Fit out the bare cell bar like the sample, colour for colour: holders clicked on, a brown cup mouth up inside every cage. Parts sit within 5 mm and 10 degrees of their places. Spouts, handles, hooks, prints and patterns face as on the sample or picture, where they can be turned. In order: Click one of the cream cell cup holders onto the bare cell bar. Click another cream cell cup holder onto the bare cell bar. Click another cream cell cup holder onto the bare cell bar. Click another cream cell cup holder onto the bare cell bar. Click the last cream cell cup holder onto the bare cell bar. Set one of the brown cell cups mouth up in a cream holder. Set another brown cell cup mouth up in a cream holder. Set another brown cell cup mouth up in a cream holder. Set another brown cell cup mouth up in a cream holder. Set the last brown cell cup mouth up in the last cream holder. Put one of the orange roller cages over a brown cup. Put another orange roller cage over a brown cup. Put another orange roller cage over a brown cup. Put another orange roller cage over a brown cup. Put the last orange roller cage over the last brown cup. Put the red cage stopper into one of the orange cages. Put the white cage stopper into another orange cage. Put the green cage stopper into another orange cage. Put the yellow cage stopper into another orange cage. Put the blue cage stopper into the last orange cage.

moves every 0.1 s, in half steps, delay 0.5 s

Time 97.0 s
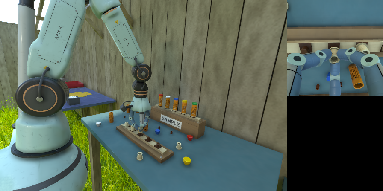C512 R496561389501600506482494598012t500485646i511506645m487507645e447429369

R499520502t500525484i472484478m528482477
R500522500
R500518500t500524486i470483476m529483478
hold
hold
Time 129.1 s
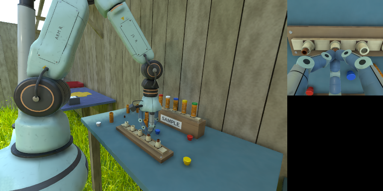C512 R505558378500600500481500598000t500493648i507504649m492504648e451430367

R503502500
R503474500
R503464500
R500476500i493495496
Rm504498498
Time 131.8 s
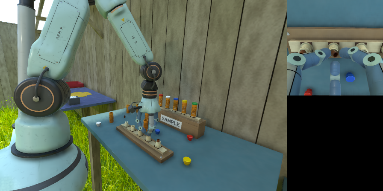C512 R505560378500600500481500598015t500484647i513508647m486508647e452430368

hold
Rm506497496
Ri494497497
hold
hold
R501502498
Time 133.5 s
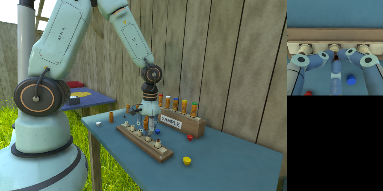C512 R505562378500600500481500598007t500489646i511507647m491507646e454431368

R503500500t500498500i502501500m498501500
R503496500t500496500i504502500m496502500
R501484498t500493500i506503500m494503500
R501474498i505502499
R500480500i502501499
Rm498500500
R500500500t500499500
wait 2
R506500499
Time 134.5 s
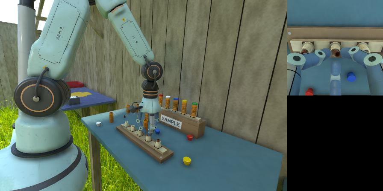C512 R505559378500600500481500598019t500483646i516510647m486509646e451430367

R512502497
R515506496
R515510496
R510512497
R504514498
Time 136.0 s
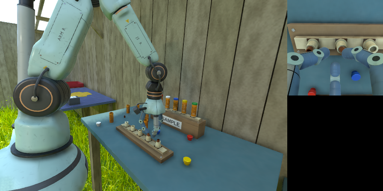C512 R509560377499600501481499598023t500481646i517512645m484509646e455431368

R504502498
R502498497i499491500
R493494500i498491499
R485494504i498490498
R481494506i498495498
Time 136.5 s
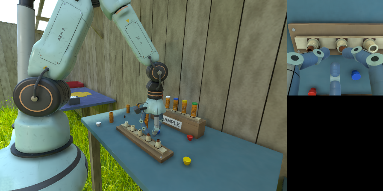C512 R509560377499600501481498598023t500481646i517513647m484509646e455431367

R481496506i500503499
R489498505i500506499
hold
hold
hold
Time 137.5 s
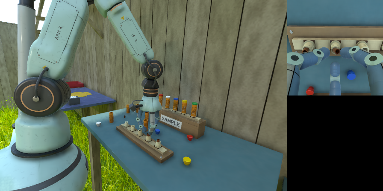C512 R506558378500600500481500598021t500481646i516509646m484509646e450429367

R499510502495500486500
R500506500
hold
hold
R500500500
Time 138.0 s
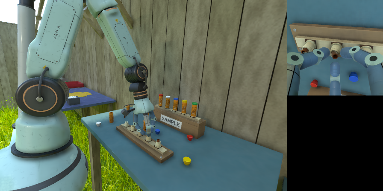C512 R504561378523597491483513598021t500481646i516509646m484509646e445428368

hold
Rt500504500i496498500m504498500
hold
Rt500504500i496498500m504498500
Rt500504500i496497500m504498500
Rt500504500i496497500m504498500
Rt500504500i496497500m504497500
Rt500499500i495497500m504497500
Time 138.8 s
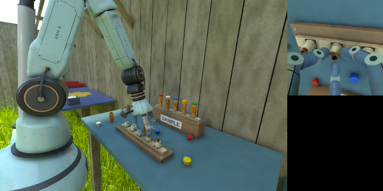C512 R504562379527596489484515597020t500482646i516509646m484509646e445428369

Rt500503499i496498498m504498498
Rt500507497i492496495m508495495
Rt500511495i488493492m512493492
hold
Rt500510495
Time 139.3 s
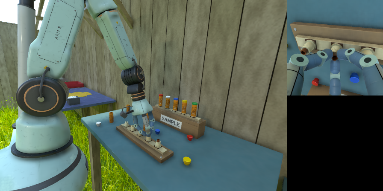C512 R504562378527596489484515597009t500487647i510506647m490506647e445428369

hold
hold
R502500497504500508500
R506498495507500518500
R509498494507500525500
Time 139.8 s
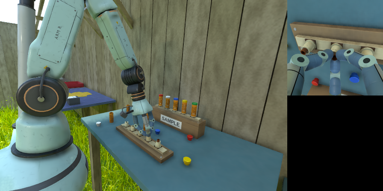C512 R504562379527596489484515597006t500488647i509505646m491505647e445428369

R509498494509500529500
R508498496510500527500t500508496i489491493m510491493
R508498496511500523500
R507500498507500518500
R505500496505500514500
hold
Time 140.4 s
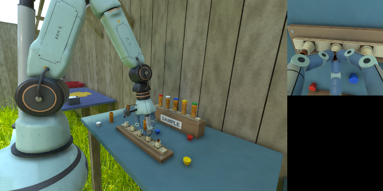C512 R505562378513599494482508598006t500489646i509506647m491507646e448429368

R502500497500500503500
hold
hold
R501504498500500497500i488491492
R501506498498500496500
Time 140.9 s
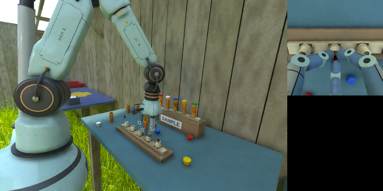C512 R505561378496600502482497598006t500489646i509506647m491506646e455431368

R498508499498500496500
R498512499498500496500
R501512498
R501514498
hold
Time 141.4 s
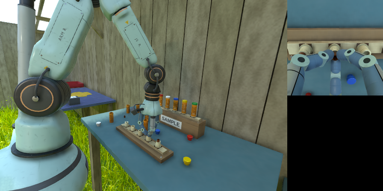C512 R506562378496600502482497598005t500489646i509506647m492506646e455431368

Ri488493493m511493493
hold
hold
R501516498
R501520498
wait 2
R500512497
R500504497
R501502498
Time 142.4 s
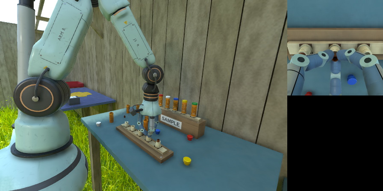C512 R505562378499600501482499598006t500489646i509506646m491506645e455431368

hold
hold
R501502498t500504498i494496497m506496497
R501500498t500501500i499500500m501500500
Rt500498500i502501500m498501500
R500498500t500496500i504502500m496502500
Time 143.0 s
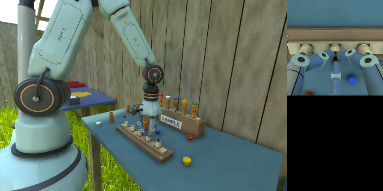C512 R505562378498600501482499598006t500490646i509507646m491507646e454431368

R500486500498498499500t500493500i505502500m494502500
R500474500498498496500i506502500m494502500
R497480500i504501500
hold
R500500500
Rt500499500
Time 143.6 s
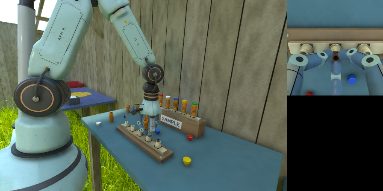C512 R505561378499600501482499598012t500487646i512509646m489508646e454431368

Rt500504501i496498501m503498501
hold
Rt500504500i496497500m503497500
Rt500506500i495496500m504497500
Rt500506500i495497500m504497500
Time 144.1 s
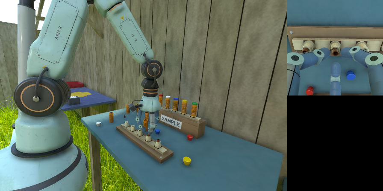C512 R505558378500600500481500598022t500482646i516510646m484510646e450429367

Rt500505500i495497500m504497500
Rt500506500i494497500m505497500
Rt500505500i494497500m505497500
Ri496497499m505497500
Rt500503498i496497497m503498498
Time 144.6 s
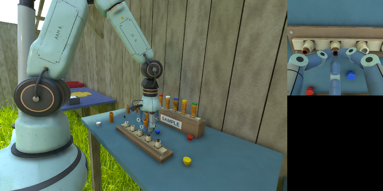C512 R505558378500600500481500598010t500488647i511506647m488507647e450429367

Rt500506497i493495496m506497497
hold
Ri493495496m506497497
Ri493495496
R500504500t500506497
R500510500
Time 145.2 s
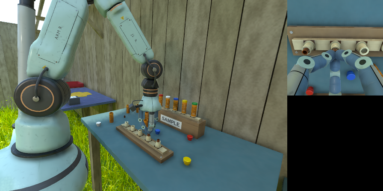C512 R505558378500600500481500598000t500493647i506504648m493504647e450429367

R500514500t500505497i493496496
R502516501
R503520500t500514491i481489487m517490488
R503520500t500519489i475485482m522487484
Rt500516491i478487485m518489487
R504512498m519489487
R504490498t500516491i476486483m520488485
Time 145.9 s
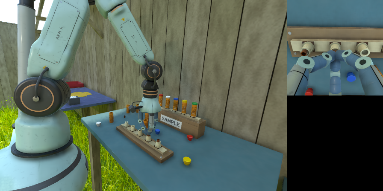C512 R505559378500600500481500598000t500494647i506504648m493504647e451430367

R504466498i475485482m521488484
R501466498t500517490i475484481m521488484
Rt500518489i475484481m522488484
R502498501t500519488i475484479m523487482
Rt500520487i474483478m524486481
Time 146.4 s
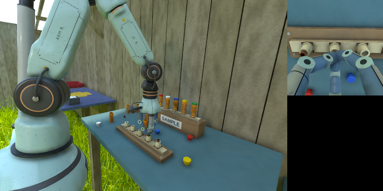C512 R505560378500600500481500598000t500497646i507505648m495503646e452430368

Ri473483478m525485480
Rt500521486i472482476m526485479
R498510499t500519487i475484479m523486481
R498528499t500512492i482488487m516491489
R498534499t500505496i490493493m508496495
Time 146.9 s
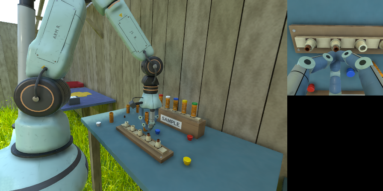C512 R506555378500600500481500598000t500496646i505505648m494504647e448429366

R501524498t500502499i495496497m503499498
R503516500t500502498i495497497
R504520498
R504520498t500505497i494496497m507497496
Rt500506498i492495497m508497496
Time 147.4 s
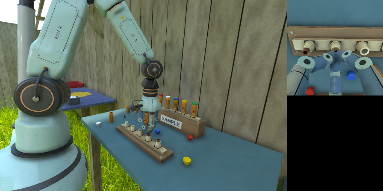C512 R505559378500600500481500598000t500495646i505505648m494504647e450429367

R504504498i493495498m507497497
R503476500
R502464501t500505498m506497497
R498476499i493494496
Rt500505498
Ri493494496
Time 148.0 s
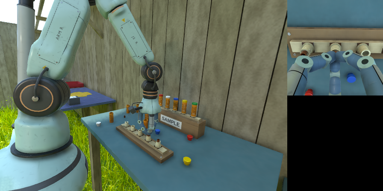C512 R505560378500600500481500598000t500495646i505505645m493504646e452430368

R502500501m506496497
R498510503
R495528504
R495532504t500505498i494495496m506497497
R497524500
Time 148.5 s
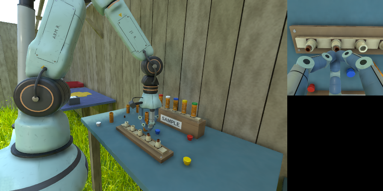C512 R505555377500600500481500598000t500494647i506505648m493504647e448429366

R498516499t500504498
R498516499t500504498
R500518500
Rt500504499i493494497m506496497
R498502499
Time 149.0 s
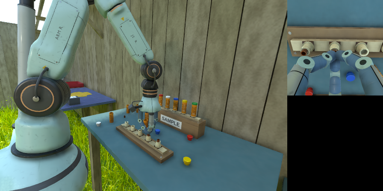C512 R505559378500600500481500598000t500494647i506505648m492504647e451430367

R498474499
R501462498i493494496
R498476499i494495496
R500494500m505497497
hold
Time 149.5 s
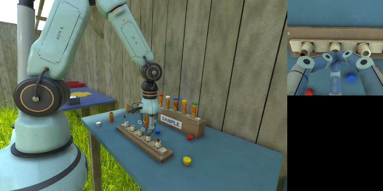C512 R505560378501600500481500598000t500495646i506506648m493505647e452430368

Rm506497497
hold
hold
hold
hold
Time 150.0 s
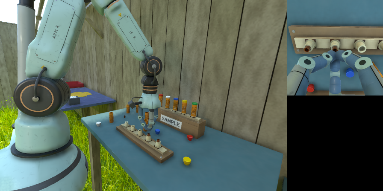C512 R505555378500600500481500598000t500494647i506505648m492504648e448429366

hold
Rt500504497
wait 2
R502496501
R507476510t500502498i496497496m504498497
R515456523t500495499i503501498m498501498
R529446546t500488500i509505499m492505499
R544444569t500487500i511506500m491505500
R550452584
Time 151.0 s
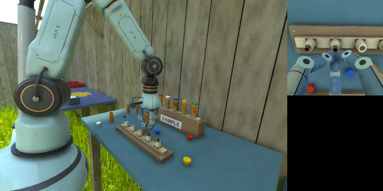C512 R505555378500600500481500598000t500494647i506505648m492504647e448429366

R550458591t500496500i505502500
R547464594
R545468597t500501500i500499500
R542472598
R538472600
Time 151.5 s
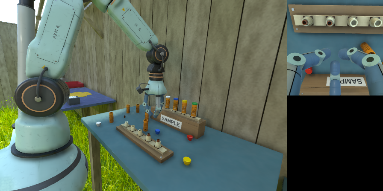C512 R513542390500600500481500598018t500482646i514509647m486508646e446428367

R534474602501502498500
R530476604
R526482606
R524486609
R520498609
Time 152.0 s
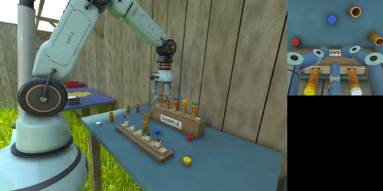C512 R524533414500600499481500598022t500481646i517510647m483509647e456434377

R516510606
R512526603
R508544598
R504562582
R502576568
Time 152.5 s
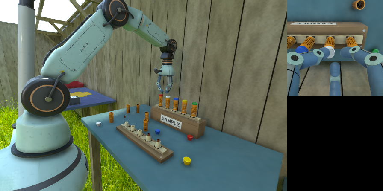C512 R532527446500600499482501598022t500481646i517509647m483509647e466445391

R501588553
R500600540
R498602526
R499596514
R500574507
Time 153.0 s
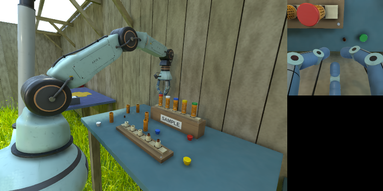C512 R535538472500600499482501598022t500481646i517509647m483509647e474465409

R499552502
R500526500
R500508500
R500500500
hold
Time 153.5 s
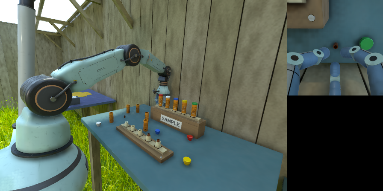C512 R535564480500600499482500598022t500481646i517509647m483509647e478481418

R500502500t500504500i495497500m505498500
R500510500
R501520498t500504501i495497500m505498500
R503520500t500504501i495497500m505497500
R502512501t500505500i495497500m505497500
R500506500t500506500i495497500m505497500
